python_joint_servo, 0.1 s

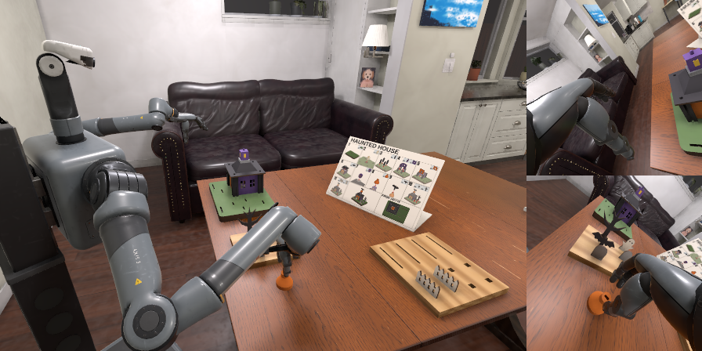R joints -25 52 31 118 91 -79 -47, 391 -448 74, 4 4 -100, 68 73 5, 39, tips 16 20 124, 26 75 124, 6 75 125, -13 40 66. L joints 32 81 -27 122 43 -58 56, 628 289 272, 34 0 -94, -94 0 -34, 96, tips 17 13 122, 29 -106 123, 6 -107 125, -18 -107 121. Torso joints 588. Base. Camera -152 -847 673, 68 61 -42, 67 -74 1
right.servo_j([-0.439, 0.908, 0.544, 2.065, 1.580, -1.376, -0.817])
right.gripper.move(0.039)
right.move_thumb(0.016, 0.020, 0.124)
right.move_index(0.026, 0.075, 0.124)
right.move_middle(0.006, 0.075, 0.125)
right.move_ring(-0.013, 0.040, 0.066)
left.servo_j([0.563, 1.412, -0.464, 2.136, 0.752, -1.020, 0.983])
left.gripper.move(0.096)
left.move_thumb(0.017, 0.013, 0.122)
left.move_index(0.029, -0.106, 0.123)
left.move_middle(0.006, -0.107, 0.125)
left.move_ring(-0.018, -0.107, 0.121)
torso.move(0.588)
base.move(0.000, 0.000, 0.000)

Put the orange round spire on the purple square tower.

right.servo_j([-0.426, 0.911, 0.523, 2.030, 1.595, -1.389, -0.881])
right.gripper.move(0.033)
right.move_thumb(0.017, 0.024, 0.123)
right.move_index(0.026, 0.073, 0.124)
right.move_middle(0.006, 0.072, 0.125)
base.move(0.000, 0.000, -0.001)
